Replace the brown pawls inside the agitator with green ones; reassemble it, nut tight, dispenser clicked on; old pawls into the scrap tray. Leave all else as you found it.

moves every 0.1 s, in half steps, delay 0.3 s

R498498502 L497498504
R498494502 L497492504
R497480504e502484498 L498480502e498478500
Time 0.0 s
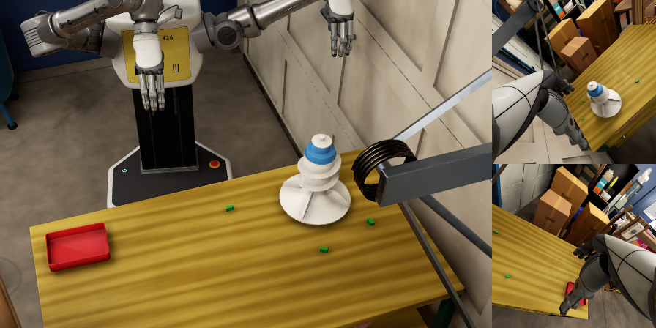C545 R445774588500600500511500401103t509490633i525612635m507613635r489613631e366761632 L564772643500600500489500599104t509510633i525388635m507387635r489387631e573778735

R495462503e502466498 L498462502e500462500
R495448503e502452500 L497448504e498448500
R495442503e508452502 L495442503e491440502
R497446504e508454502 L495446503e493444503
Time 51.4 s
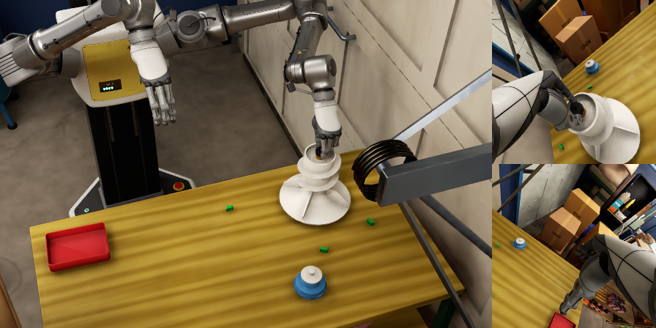C545 R452756554500600500534500406103t509490633i525612635m507613635r489613631e364742577 L556832594500600501473500596011t516468634i517428635m507453572r489456564e553781708

L496494499500470500500
L498494500500470500500e503504484
L498492500500472498500t501490498m500499499r500498499
L498494500500480498500
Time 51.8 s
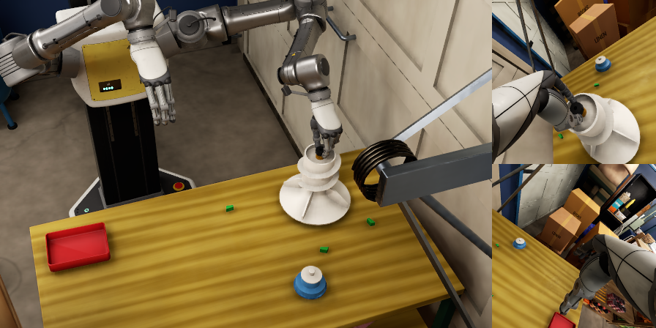C545 R452756554500600500534500406103t509490633i525612635m507613635r489613631e364742577 L556832594500600500454500589011t516468634i517428635m507452568r489455561e553782707

L496496499
hold
hold
L498484502
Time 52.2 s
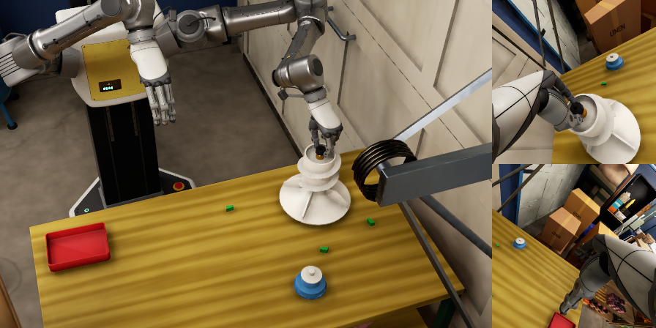C545 R452756554500600500534500406103t509490633i525612635m507613635r489613631e364742577 L556831594500600500442500581012t515468634i517428635m507451567r489453560e553782704

L494472499
L483464484
L463468468t501489497i500510497
L445488450
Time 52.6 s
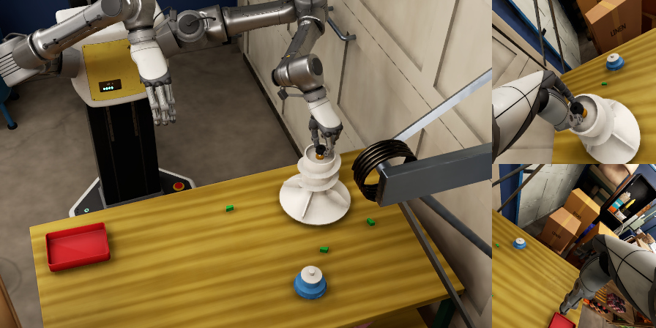C545 R452756554500600500534500406103t509490633i525612635m507613635r489613631e364742577 L556830594500600500442500581012t516468634i517428635m507451567r489453560e553782704

L433514436
L432540434
L435558438e498546418
L439572445
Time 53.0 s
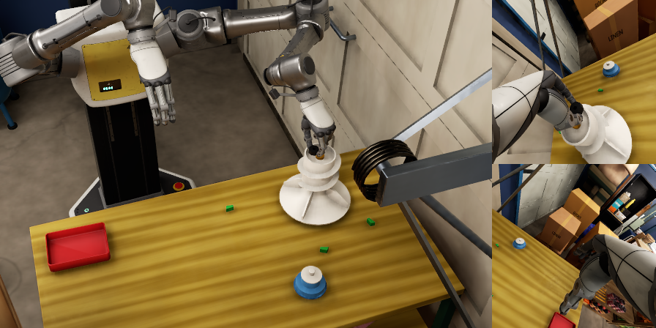C545 R452755554500600500534500406103t509490633i525612635m507613635r489613631e364742577 L548826587500600500442500581011t516467634i516428635m507451567r489453560e554784697

L446582453t501489497i502510498
L455592461t501489497
L463596468t501489497
L469600473t500490497
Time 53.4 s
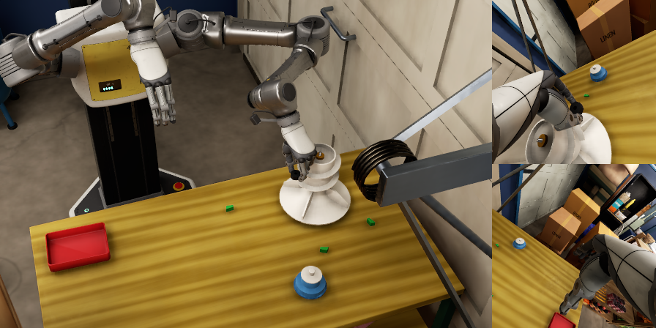C545 R452756554500600500534500406103t509490633i525612635m507613635r489613631e364742577 L535841573500600501442500581011t516467634i516428635m507451567r489453560e553796677

L474602479t500490497e487562471
L481600484t500490497e487556475
L486594489t500490498
L489578494500502498500t500490498
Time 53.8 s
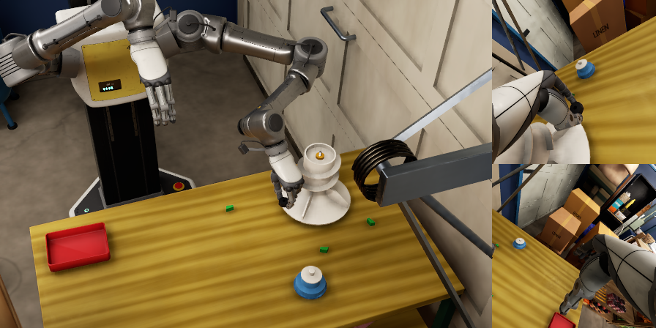C545 R452756554500600500534500406103t509490633i525612635m507613635r489613631e364742577 L529859567500600501442499581011t516467634i517427635m507451567r489453560e552806671

L492562498t500490497
L496538499t500489497
L498524502t500489497
L498512500t500490497
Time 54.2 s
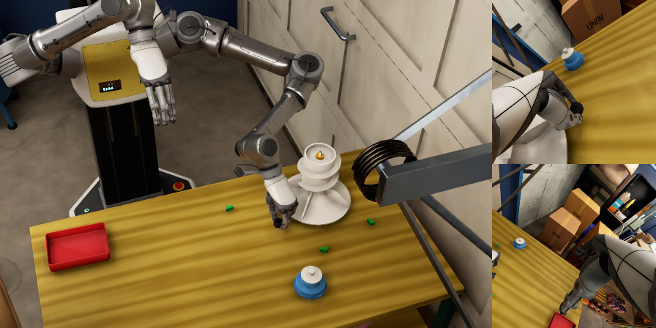C545 R452756554500600500534500406103t509490633i525612635m507613635r489613631e364742578 L526879565501600501443499582011t516467634i517428635m507451567r489453560e549819667

L498508502t500490497
L498504502498500500500t500490497
L498500502t500490497
Lt500490498
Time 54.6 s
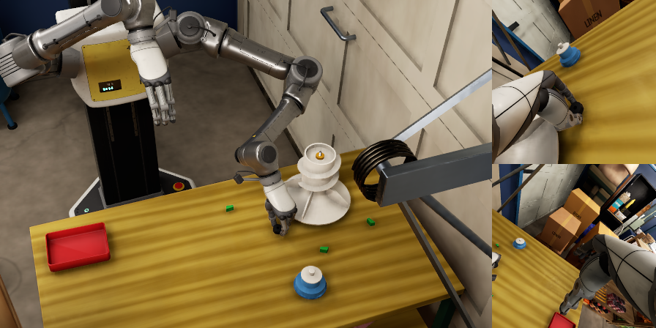C545 R452756554500600500534500406103t509490633i525612635m507613635r489613631e364742578 L526883564501600501443500582011t516467634i517427635m507451567r489453560e548821667

Lt500490497
Lt500492498i501508498
Lt500497499i500503499
L498500502500498500500t500501500i500499500
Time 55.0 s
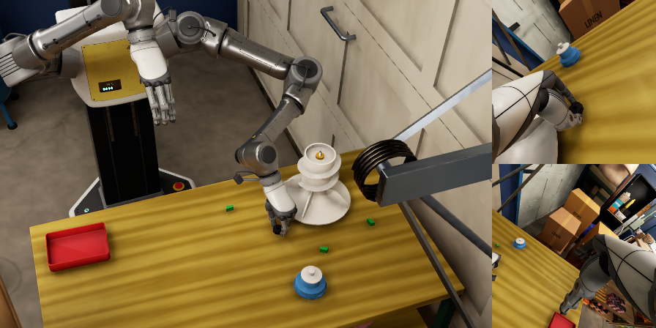C545 R452756554500600500534500406103t509490633i525612635m507613635r489613631e364742578 L526883564501600500443501582011t516467634i517428635m507451567r489453560e548822667

hold
L498498502500500500500t500501500i500499500
Lt500501500i500499500
Lt499503500i500497500
Lt498510500i500492500m500501504r500501503
Lt497516500i500487500m500502507r500503506
L498492502t497520499i500483500m500502508r500503507
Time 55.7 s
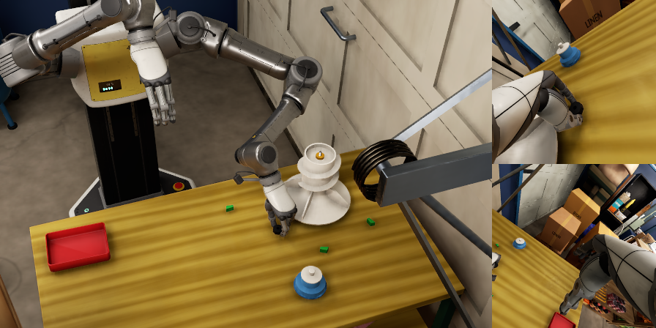C545 R452756554500600500534500406103t509490633i525612635m507613635r489613631e364742578 L526883564501600500442500582014t515469634i516426635m507451567r489453560e548822667

L498486502t497520499i500482500m500500507r500502507
L498476502t498512500m500500505
L498468502500502500500t499506500i500493500m500499504r500500503
L500450502500506500500t499505500i500495500m500500502
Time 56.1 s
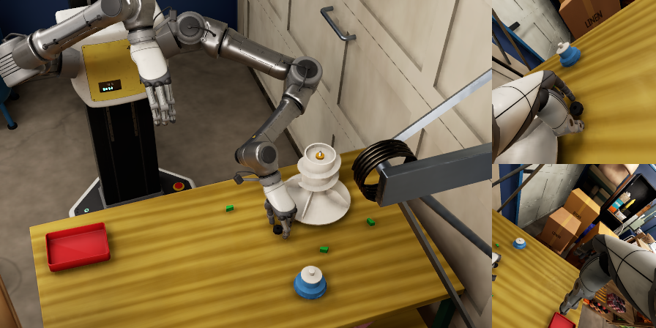C545 R452756554500600500534500406103t509490633i525612635m507613635r489613631e364742578 L526883564501600500442500582039t512487633i516409635m507454575r489456567e548821667

L503430505500512500500t499507500i500493500r500500501e511452506
L508408510500516500500t499509500i500491500
L511398514502518500500t498510500i500492499
L516392522502520500500t499508499
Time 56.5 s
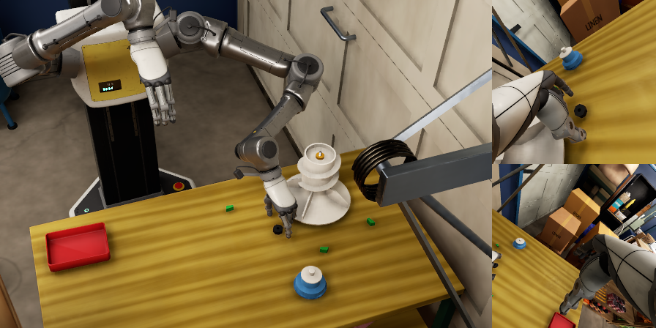C545 R452756554500600500534500406103t509490633i525612635m507613635r489613631e364742578 L527875565501600500445500583056t511498633i516397635m507453580r489456571e550815668

L522392525500520500500
L530394532500520500500t500501500
L535402539500520502500
L542408547500520502500e506432564
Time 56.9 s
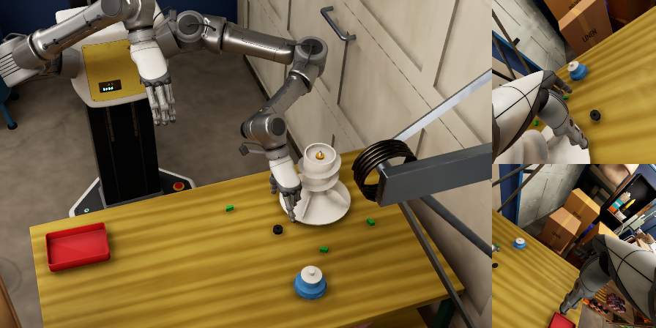C545 R452756554500600500534500406103t509490633i525612635m507613635r489613631e364742578 L530855568501600500456500590073t509510633i516388634m507453580r489457571e553802675

L550418555500520500500
L557430562500520500500
L562446567502520500500
L562470567502520500500
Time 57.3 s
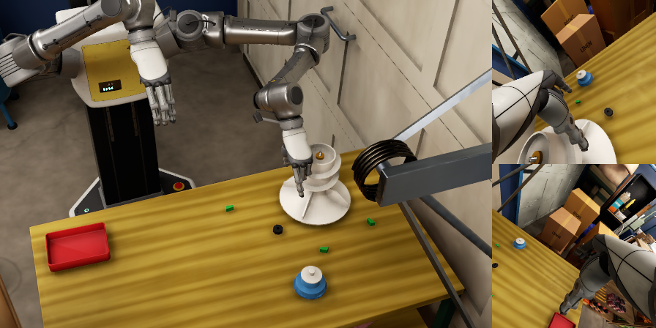C545 R452756554500600500534500406103t509490633i525612635m507613635r489613631e364742578 L536838575501600500468500595073t509510633i516388634m507453580r489457571e554791685

L556492560500518500500
L540512545500516502500
L523518527500512500500
L510514512
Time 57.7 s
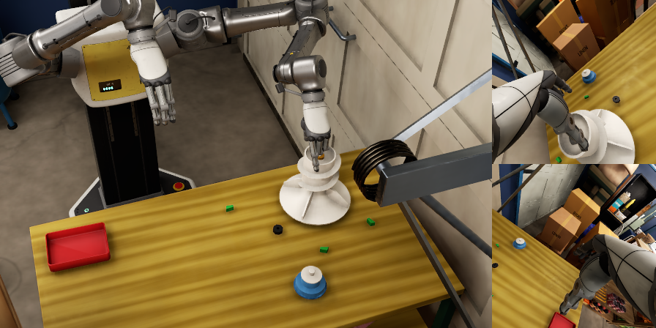C545 R452755554500600500534500406103t509490633i525612635m507613635r489613631e364742577 L551827589501600500484500599074t509510633i516388634m507453580r489457571e553780705

L501504504502502500500
hold
hold
L496504501
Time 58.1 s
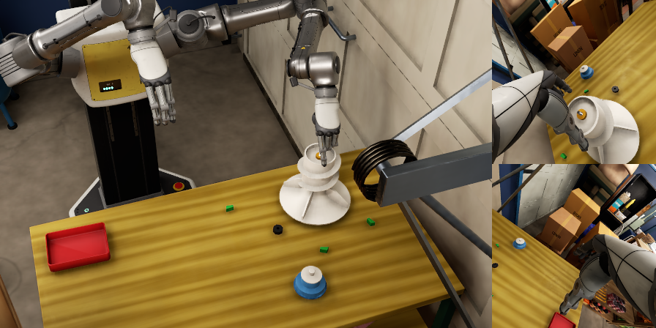C545 R452756554500600500534500406103t509490633i525612635m507613635r489613631e364742577 L556830594501600500491500600074t509510633i516388634m507453580r489457571e552779708

L497512504498502500500
L497522504
L498526502
L498526502
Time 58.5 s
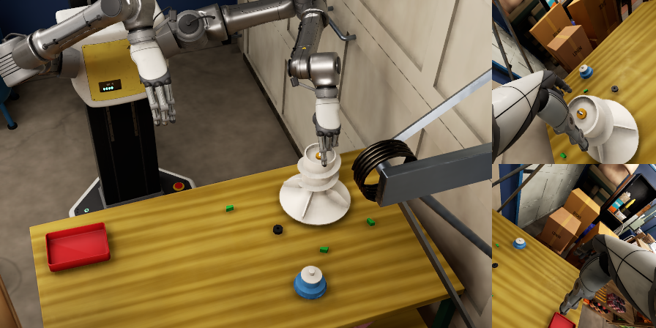C545 R452756554500600500534500406103t509490633i525612635m507613635r489613631e364742577 L556831594500600500491500600074t509510633i516388634m507453580r489457571e552779708

L498522502
hold
L496502501
hold
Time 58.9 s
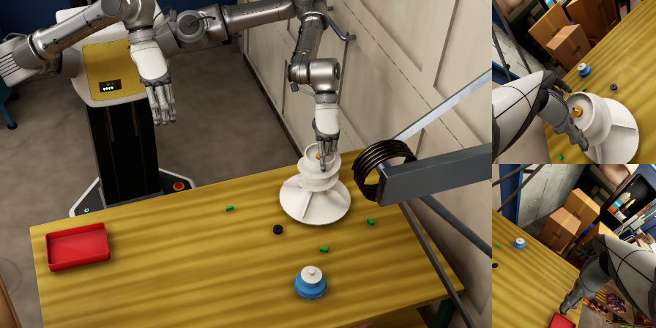C545 R452756554500600500534500406103t509490633i525612635m507613635r489613631e364742577 L556836594500600500492500600074t509510633i516388634m507453580r489457571e553780708

hold
Lt500498500i500506501
Lt501495501i500509501
Li500508501
Li500506500
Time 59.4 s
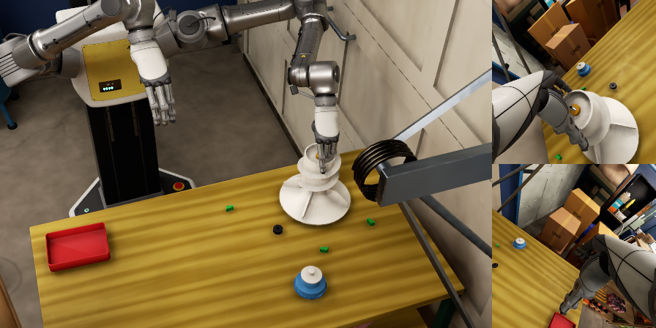C545 R452756554500600500534500406103t509490633i525612635m507613635r489613631e364742577 L556837594500600500492500600074t509510633i516388634m507453580r489457571e553781708

Lt500502500i500502500
Lt499497501i500508501m500500499r500500499
Lt499490502i500514502m500500497r500500497
Lt500484503i501518502m500500496r500500497
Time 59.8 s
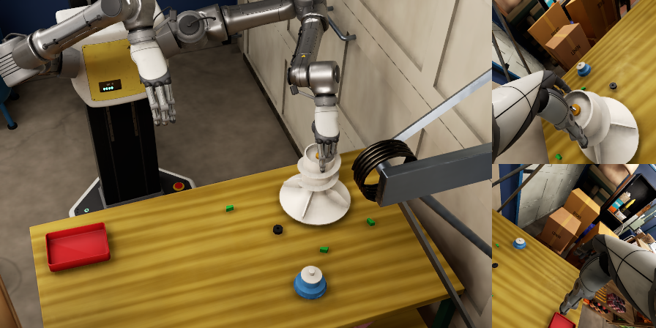C545 R452756554500600500534500406103t509490633i525612635m507613635r489613631e364742577 L556837594500600500492500600064t509506634i516397635m507453580r489457571e553781708

Lt499486502r500500497
Lt499485502i501519500m500500497r500500497
Lt499486502m500500497r500500497
Lt499487502m500500497r500500497
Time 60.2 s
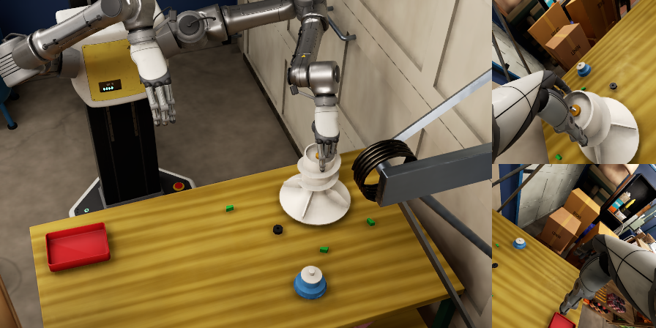C545 R452756554500600500534500406103t509490633i525612635m507613635r489613631e364742577 L556837594500600500492500600061t510504635i516399636m507453576r489457568e553781708

Lt499487502i500518501m500500497r500499497
Lt499486502m500500497r500499497
Lt499486502m500500497
Lt499487502i501519501m500499497r500499498
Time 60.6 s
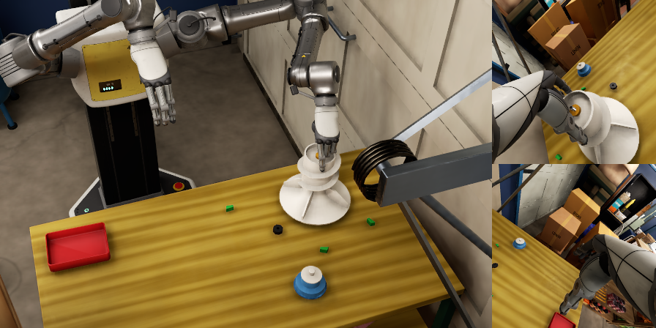C545 R452756554500600500534500406103t509490633i525612635m507613635r489613631e364742577 L556837594500600500492500600060t510503635i517400636m507453573r489456565e553781708

Lt499487502
L498494502t499487502m500499498r500499499
L498482502t499487502m500499499r500499499
L498466502t499487502
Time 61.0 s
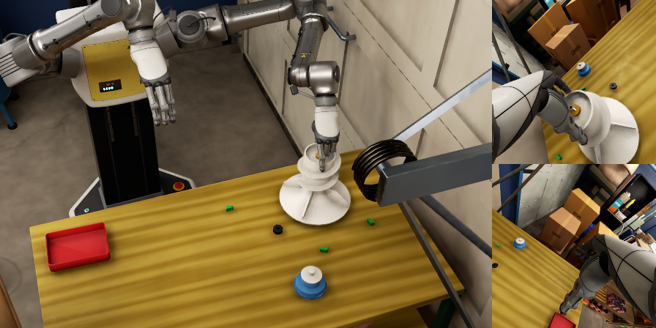C545 R452756554500600500534500406103t509490633i525612635m507613635r489613631e364742577 L556837594500600500492500600061t510503635i516399636m507453569r489455562e553781708

L498442502t499486502
L496426501t499486502
L496408501t499486502
L498396502t499486502
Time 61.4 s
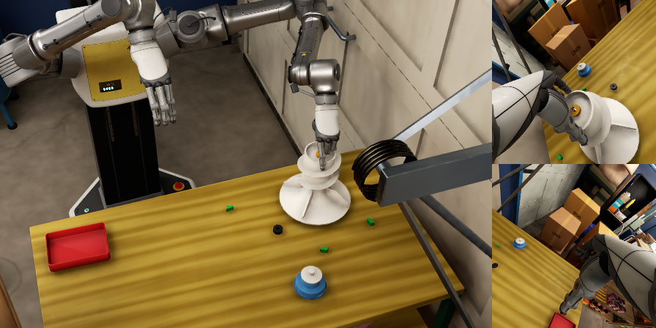C545 R452756554500600500534500406103t509490633i525612635m507613635r489613631e364742577 L556833594500600500492500600062t510504635i517400636m507451568r489454560e552779709

L498394502t499486502
L493404496t499485502i500517500
L478428475t499485502e503494454
L459452451t499485502
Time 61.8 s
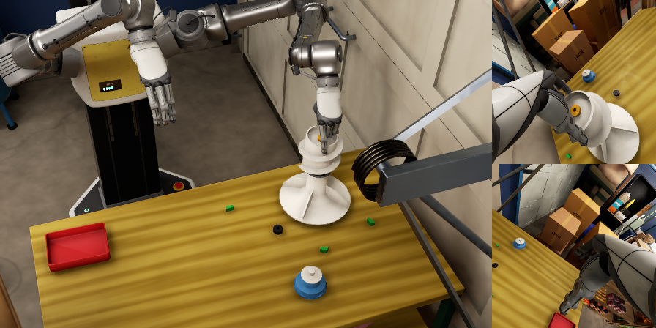C545 R452756554500600500534500406103t509490633i525612635m507613635r489613631e364742577 L556817594500600499491501600062t510504635i517401636m507451568r489454560e552777708

L442488430t499484502
L434520420t499485502
L433542417t499485502
L434552422t499485502
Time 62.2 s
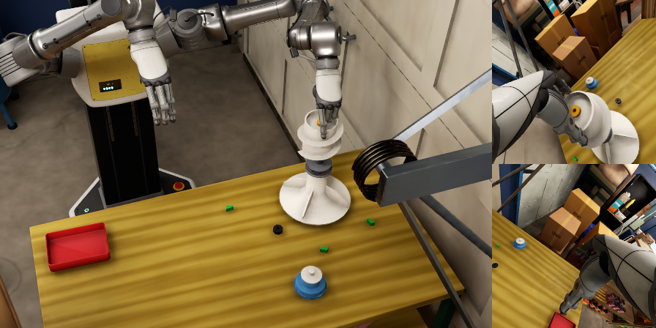C545 R452755554500600500534500406103t509490633i525612635m507613635r489613631e364742577 L551802588500600500492500600062t510504635i516401636m507451568r489454560e553776696

L437560426t499485502
L439564429t499485502
L441568429t499485502
L442572430t499485502e484540426
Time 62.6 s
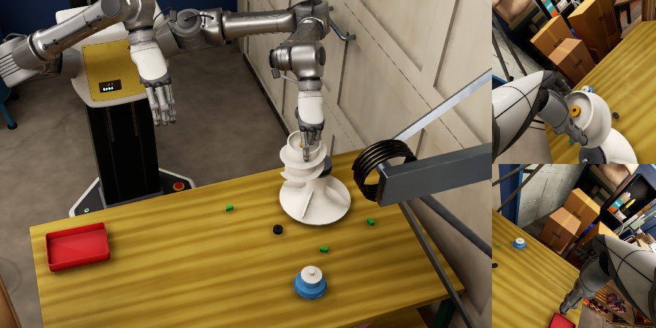C545 R452756554500600500534500406103t509490633i525612635m507613635r489613631e364742578 L538811571500600500491500600061t510504635i516401636m507451568r489454560e552783679

L444576432t499485502
L447576437t499485502
L449580439t499485502
L452584444t499485502
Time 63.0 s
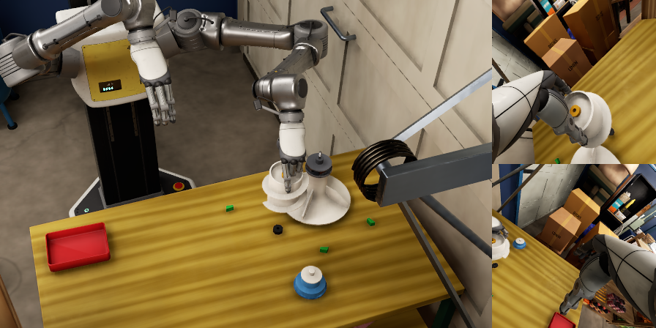C545 R452756554500600500534500406103t509490633i525612635m507613635r489613631e364742578 L526826556500600500491500600061t510504635i516401636m507451568r489454560e549791664

L457588449t499485502
L464584456t499485502
L474574468t499485502
L481560480t499485502
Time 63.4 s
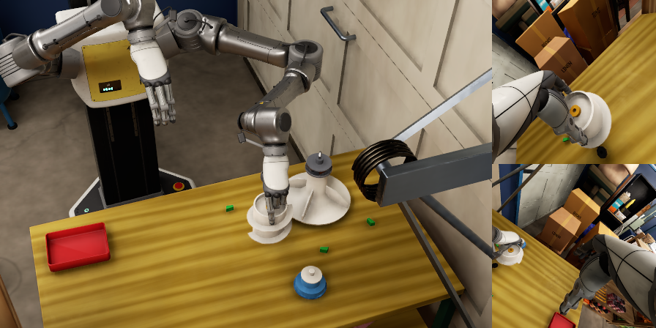C545 R452756554500600500534500406103t509490633i525612635m507613635r489613631e364742578 L517841545500600500492500600061t510504635i516401636m507451568r489454560e545799654

L491540492t499485502
L496524499t499485502
L500512502t499485502
L499508504t499485502
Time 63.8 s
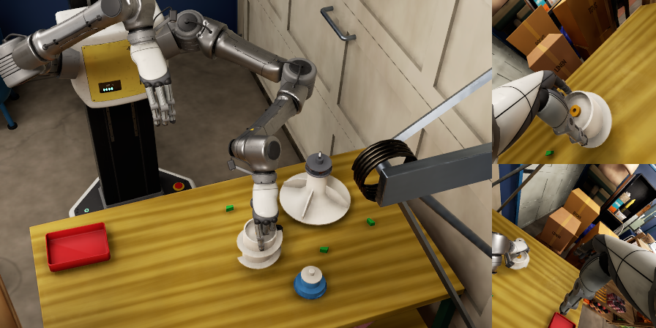C545 R452756554500600500534500406103t509490633i525612635m507613635r489613631e364742578 L511858537500600500492500600061t510504635i516401636m507451568r489454560e541811646

L498502502t499485502
L498500502t499485502
Lt499485502
Lt498485502
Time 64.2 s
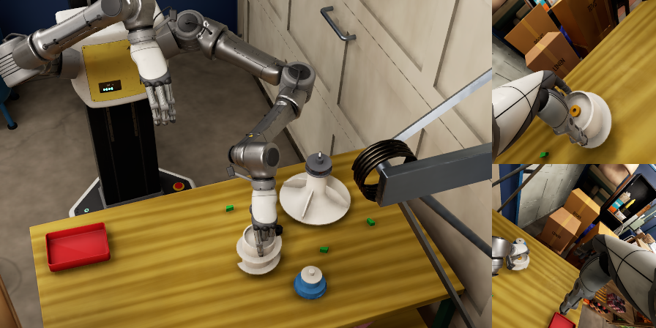C545 R452756554500600500534500406103t509490633i525612635m507613635r489613631e364742578 L511861537500600500492500600061t510504635i516401636m507451568r489454560e540812646

L498500502t499489502i501512501
Lt499496501i500504501
Lt500499500i500499500
Lt500499500
Lt500499500i499500500
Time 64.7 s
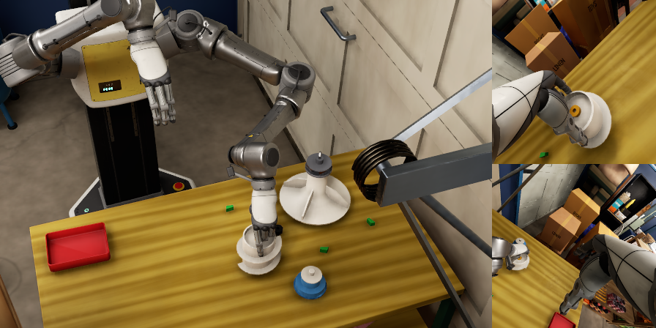C545 R452756554500600500534500406103t509490633i525612635m507613635r489613631e364742578 L511861537500600499492501600063t509505634i516401636m507451568r489454560e541812646

Lt500501500i500499500
L498496502t500501500i500498500
L498486502t500502499i501492499m500501504r500501503
L498474502t499503499i500491499m500502507r500502506e499484496
L498464502i500493499m500502508r500503507e499476494
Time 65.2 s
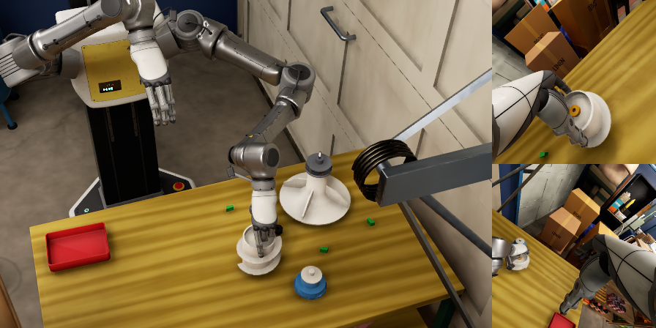C545 R452756554500600500534500406103t509490633i525612635m507613635r489613631e364742578 L511861537500600500492500600066t509507634i516398636m507451568r489454560e540812646

L498462502m500500507r500501506
L496474501m500500505r500500505
hold
Lm500500502r500500502
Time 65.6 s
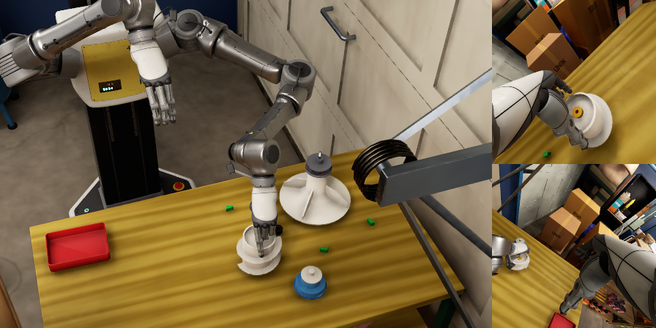C545 R452756554500600500534500406103t509490633i525612635m507613635r489613631e364742578 L511857537500600500491500600073t509510633i516388634m507453575r489457567e541808646

hold
L499496504t501496501i500502501
L502484509t501493501i500505501
L509472516t502490501i500508501
L520458531t502490500i500509500
